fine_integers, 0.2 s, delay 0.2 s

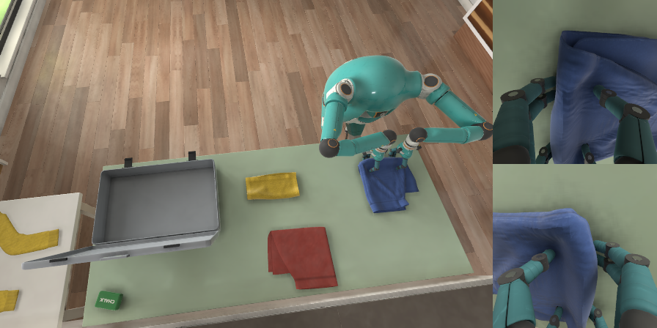R 400 -69 21, 16 0 -99, -99 -1 -16, 55, tips 0 -39 145, 12 33 146, -12 33 146. L 406 80 22, 17 1 -99, 99 1 17, 52, tips 0 37 146, 12 -33 146, -12 -32 146. Base. Camera 880 -817 1269, -41 5 -91, 12 99 0
39962,-6949,2125,-21439,21318,-1653,5507,0,-3901,14532,1151,3319,14602,-1152,3313,14610,40581,7985,2164,21266,21525,1890,5238,0,3682,14569,1151,-3296,14634,-1152,-3236,14623,0,0,0

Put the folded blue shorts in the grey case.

40038,-6996,1866,-21429,21309,-1680,1885,0,-2015,14256,1151,1633,14421,-1152,1647,14430,40675,7988,1855,21250,21520,1914,2866,0,2429,14341,1152,-2109,14479,-1151,-2102,14468,1,-9,0
